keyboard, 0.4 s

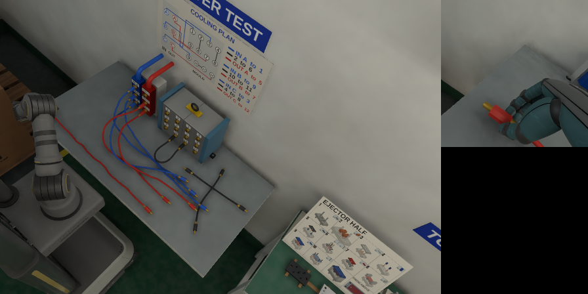R -563 1363 928, -16 96 23, 66 -7 75, 11, tips 13 28 105, 18 53 105, 3 49 105. Base. Camera 1392, 17 84 51, 98 -19 0

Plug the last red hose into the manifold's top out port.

> d70 r59 s6 k3 e16 j4 x11
